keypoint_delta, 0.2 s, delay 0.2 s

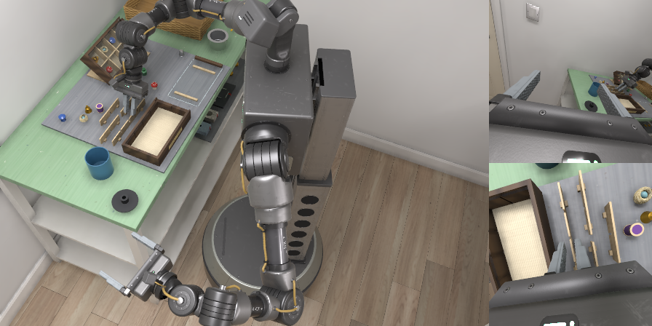R -358 1331 1125, -15 92 -36, -92 0 39, 18. L -258 1116 473, -83 7 55, 54 -7 84, 110. Base. Camera 1401, 4 83 56, 100 -4 0

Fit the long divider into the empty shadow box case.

R496530486498501501498501501 L500500500 B500500500
